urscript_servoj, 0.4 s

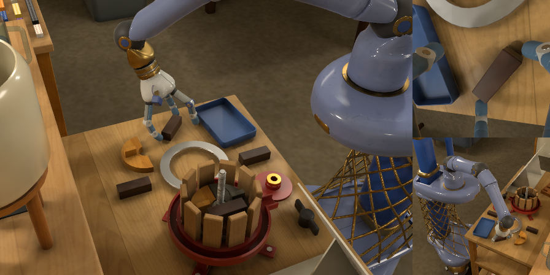R joints 20 66 -10 65 18 76 11, 516 -171 37, -32 32 -89, 62 -64 -45, 98, tips 0 -55 147, 51 29 146, -51 29 147. Torso joints 517. Base. Camera 851 703 843, -32 -66 -68, -91 41 3
servoj([0.3498, 1.1543, -0.1676, 1.1275, 0.3106, 1.3344, 0.1972])
rq_move(78)
set_thumb([0.000, -0.055, 0.147])
set_index([0.051, 0.029, 0.146])
set_middle([-0.051, 0.029, 0.147])
set_torso([0.517])
set_base([0.000, 0.000, 0.0000])

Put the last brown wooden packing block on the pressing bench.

servoj([0.3366, 1.0718, -0.1714, 1.1676, 0.3066, 1.3743, 0.2150])
rq_move(94)
set_thumb([0.000, -0.052, 0.147])
set_index([0.042, 0.025, 0.146])
set_middle([-0.043, 0.025, 0.147])
